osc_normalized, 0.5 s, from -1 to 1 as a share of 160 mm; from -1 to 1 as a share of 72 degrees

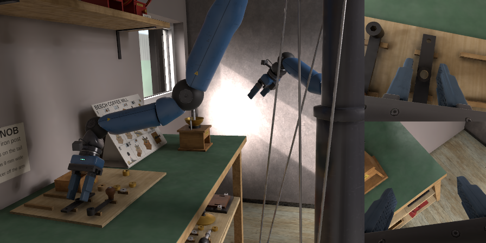R 623 -148 1041, 64 30 -71, 43 -91 0, 94. L 177 712 840, -45 35 -82, 61 79 0, 38. Base. Camera -799 655 1219, 94 -27 -18, -29 -96 -6

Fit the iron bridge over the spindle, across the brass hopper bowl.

[0.000, 0.000, 0.000, 0.000, 0.000, 0.000, -1.00, 0.001, -0.002, -0.053, 0.000, 0.005, 0.002, 1.00, 0.000, 0.000, 0.000]
